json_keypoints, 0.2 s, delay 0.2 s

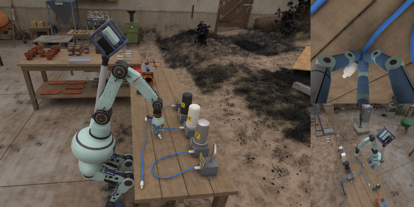R 374 -68 35, 6 -5 -100, 94 34 4, 2, tips 0 -12 147, 6 6 146, -4 4 147. Base. Camera 155 -1310 1015, 13 86 -50, 99 -12 4
{"arm": {"points": [366.5, -62.0, 154.7, 363.6, -71.4, 34.6, 384.0, -64.2, 35.5], "thumb": [0.0, -12.3, 146.7], "index": [6.2, 5.6, 145.9], "middle": [-3.9, 4.4, 146.9]}, "base": [0.0, 0.0, 0.000]}

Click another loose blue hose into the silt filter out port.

{"arm": {"points": [393.4, -69.2, 176.4, 388.2, -86.6, 56.2, 416.7, -60.4, 57.5], "thumb": [0.0, 9.6, 134.8], "index": [-16.7, -9.3, 128.0], "middle": [20.1, -11.5, 126.0]}, "base": [-0.1, 0.0, 0.000]}
